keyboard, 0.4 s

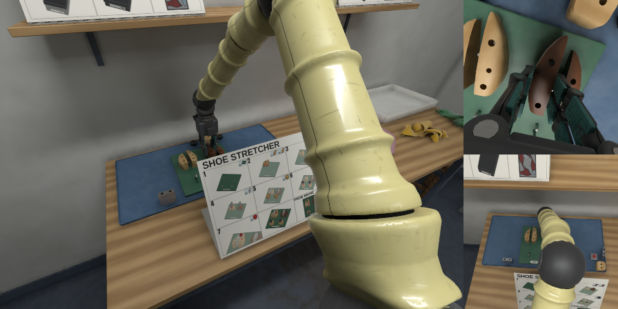R -101 572 743, 0 100 0, 91 0 42, 30. Base. Head -31 39. Camera 638, 0 63 77, 100 0 0

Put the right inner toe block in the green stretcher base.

> f11 x30
